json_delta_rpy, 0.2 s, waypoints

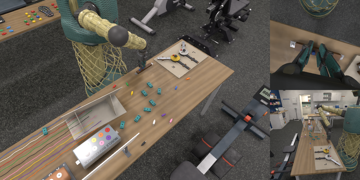R 506 -118 44, 0 0 -100, 41 91 0, 22. Base. Camera 948 -1230 1232, -25 56 -79, 91 42 0

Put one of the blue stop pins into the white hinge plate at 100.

{"arm": {"position": {"x": -0.3, "y": 0.6, "z": -6.2}, "rotation": {"roll": 0.0, "pitch": -0.1, "yaw": 0.0}}}
